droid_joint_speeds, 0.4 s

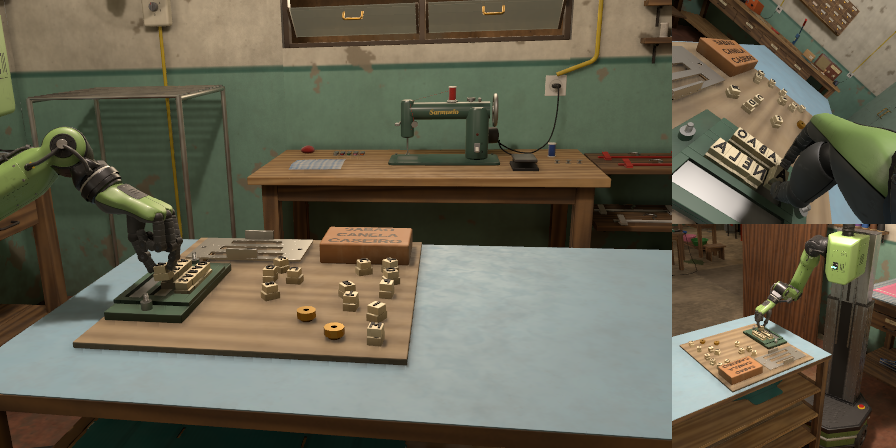R joints -12 25 132 -80 31, 418 -279 73, 11 -10 -99, 94 -30 14, 7, tips 15 32 124, 15 64 125, 7 44 71, -10 41 63. Torso joints 734. Base. Camera 572 -1284 407, 12 95 -27, 99 -14 -3

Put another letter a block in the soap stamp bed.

[-0.05, -0.03, -0.10, 0.16, 0.02, 0.96, 0.000, 0.000, 0.000, 0.000, 0.000, 0.000, 0.000, 0.000, 0.000, 0.000, 0.000, 0.000, 0.000, 0.000, 0.000, 0.000]
